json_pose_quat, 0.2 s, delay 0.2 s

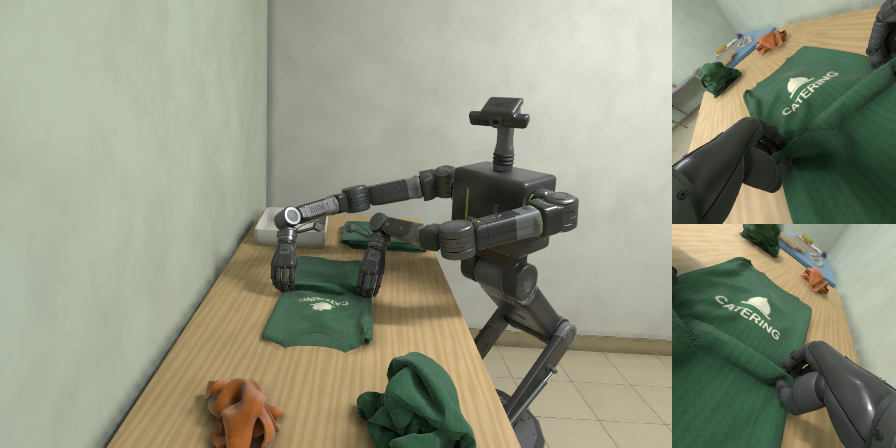R 636 -278 16, -7 9 -99, 63 78 3, 5, tips 18 46 118, 21 64 123, 4 67 123, -13 69 122, -28 70 110. L 459 -136 17, 9 -5 -99, -74 -67 -3, 6, tips 17 -45 118, 21 -64 123, 4 -67 123, -13 -69 122, -27 -71 109. Base. Camera 1380 1004 678, -55 -78 -29, -82 56 5
{"right": {"position": [0.636, -0.278, 0.016], "rotation": [0.046, -0.333, -0.941, -0.030], "gripper": 0.005, "thumb": [0.018, 0.046, 0.118], "index": [0.021, 0.064, 0.123], "middle": [0.004, 0.067, 0.123], "ring": [-0.013, 0.069, 0.122], "little": [-0.028, 0.070, 0.110]}, "left": {"position": [0.459, -0.136, 0.017], "rotation": [0.006, 0.912, -0.406, 0.053], "gripper": 0.006, "thumb": [0.017, -0.045, 0.118], "index": [0.021, -0.064, 0.123], "middle": [0.004, -0.067, 0.123], "ring": [-0.013, -0.069, 0.122], "little": [-0.027, -0.071, 0.109]}, "base": [0.000, 0.000, 0.000]}

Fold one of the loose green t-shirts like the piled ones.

{"right": {"position": [0.635, -0.278, 0.016], "rotation": [0.046, -0.333, -0.941, -0.029], "thumb": [0.016, 0.041, 0.121], "index": [0.021, 0.060, 0.124], "middle": [0.004, 0.064, 0.124], "ring": [-0.013, 0.062, 0.122], "little": [-0.028, 0.064, 0.110]}, "left": {"position": [0.459, -0.137, 0.017], "gripper": 0.000, "thumb": [0.016, -0.045, 0.119], "index": [0.020, -0.058, 0.123], "middle": [0.004, -0.062, 0.124], "ring": [-0.013, -0.062, 0.122], "little": [-0.027, -0.064, 0.109]}}
